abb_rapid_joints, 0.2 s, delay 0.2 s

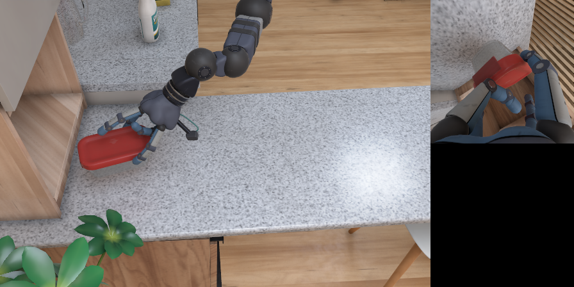R joints 30 11 86 59 -49 -10, 278 -397 139, 9 -70 -71, 10 -70 71, 42, tips 0 28 98, 54 0 154, 0 86 147, -54 -1 154. Torso joints 546. Base. Camera 936 -353 842, -64 15 -75, 23 97 0
MoveAbsJ [30.2,11.2,86.3,59.2,-49.4,-9.9], vmax, fine, tool0;
g_MoveTo 42.0;
Set_thumb [0.0,27.7,97.6];
Set_index [54.3,0.0,153.7];
Set_middle [0.0,85.7,146.7];
Set_ring [-54.3,-0.7,154.0];
Set_torso [545.9];
Set_base [0.0,0.0,0.0];

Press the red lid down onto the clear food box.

MoveAbsJ [48.6,16.0,80.2,43.8,-49.0,-6.5], vmax, fine, tool0;
g_MoveTo 42.7;
Set_thumb [0.0,27.5,97.9];
Set_index [37.4,1.0,152.7];
Set_middle [0.0,85.6,146.8];
Set_ring [-37.1,0.0,153.0];
Set_base [0.0,0.2,0.0];
